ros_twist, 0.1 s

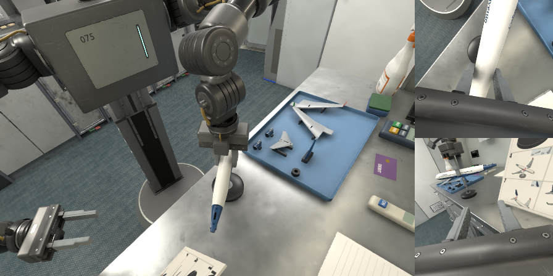R 462 -276 113, 47 88 -11, 88 -47 0, 50. L 528 75 132, 0 0 -100, 73 68 0, 34. Base. Camera 807 -120 574, -61 33 -72, 57 81 -11

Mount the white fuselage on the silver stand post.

right_twist: {linear: {x: 0.000, y: 0.000, z: 0.000}, angular: {x: 0.00, y: 0.00, z: 0.00}}
right_gripper: {position: 0.050}
left_twist: {linear: {x: 0.001, y: 0.002, z: -0.012}, angular: {x: -0.08, y: 0.02, z: 0.00}}
left_gripper: {position: 0.000}
cmd_vel: {linear: {x: 0.000, y: 0.000}, angular: {z: 0.00}}
